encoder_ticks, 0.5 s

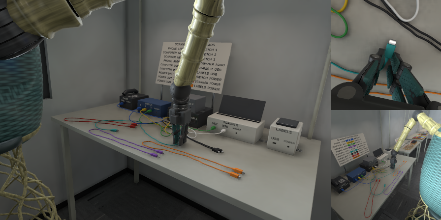R joints 122 33 17 116 -89 -30 63, 647 -288 805, 9 1 -100, 6 -100 0, 16. Torso joints 683. Base. Camera -67 -806 1188, 73 62 -27, 66 -75 4
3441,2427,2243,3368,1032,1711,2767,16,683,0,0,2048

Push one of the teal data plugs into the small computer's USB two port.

3437,2427,2242,3366,1028,1714,2769,36,684,0,0,2048
